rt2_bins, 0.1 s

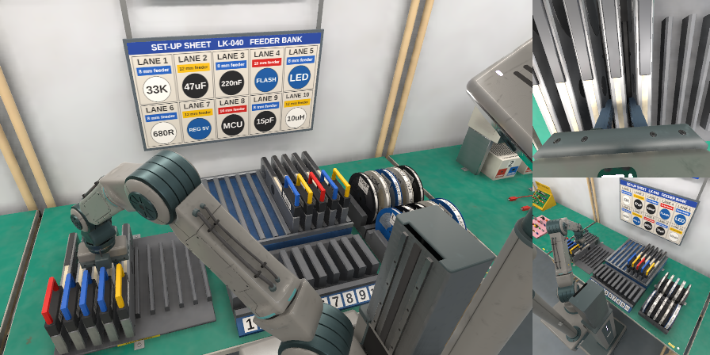R 428 -436 37, 0 -1 -100, -100 6 0, 27. Base. Camera 283 298 827, -30 -76 -58, -94 35 3

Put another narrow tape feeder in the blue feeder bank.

0 128 128 128 128 128 128 255 128 128 128
